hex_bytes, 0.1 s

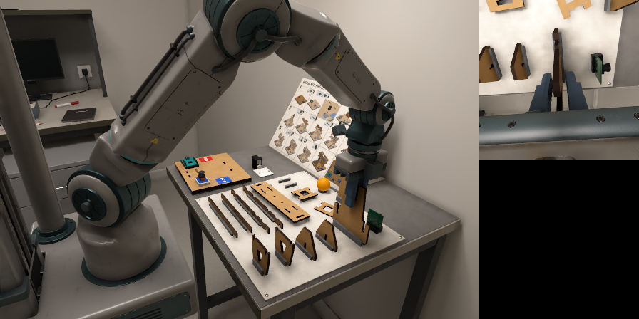R 263 401 621, -1 100 0, 89 0 45, 18. Base. Camera 1370, 0 43 90, 100 1 0

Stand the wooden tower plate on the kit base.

804801832800800800D68800800800
